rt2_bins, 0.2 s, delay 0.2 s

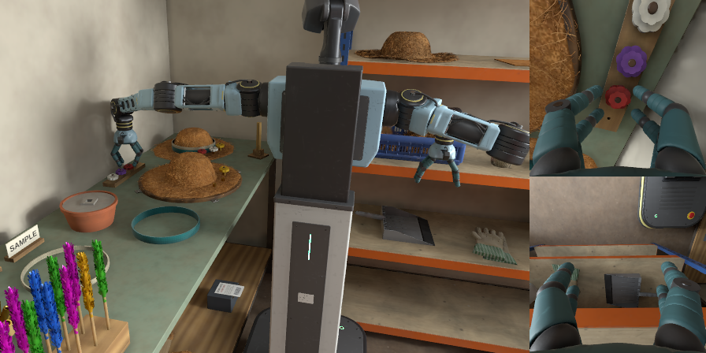R 271 -387 846, 0 0 -100, 0 100 0, 112, tips 19 -66 131, 19 66 131, -19 66 131, -19 -66 131. L 216 768 809, 0 0 -100, -30 96 0, 39, tips 19 28 131, 19 -28 131, -19 -28 131, -19 28 131. Base. Camera -1184 -82 1386, 91 19 -37, 22 -98 3

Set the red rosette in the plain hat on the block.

0 128 128 128 128 128 128 0 128 128 128 128 128 128 128 128 128 128 128 128 128 128 126 128 128 128 186 128 128 128 128 128 128 128 129 128 128 128 128 128 128 128
